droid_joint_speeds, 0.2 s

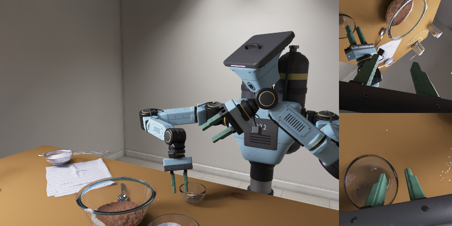R joints 74 69 -80 128 -105 65 31, 404 -234 50, 31 28 -91, 50 -86 -10, 34. L joints 80 12 -50 99 -104 75 -52, 458 -100 309, 27 -77 -58, 63 -32 71, 60. Torso joints 283. Camera 1324 209 563, -86 -46 -20, -47 88 0

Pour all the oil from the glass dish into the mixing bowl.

[0.00, 0.00, 0.00, 0.00, 0.00, 0.00, 0.00, 0.69, 0.00, 0.00, 0.00, 0.00, 0.00, 0.00, 0.00, 0.46, 0.000]
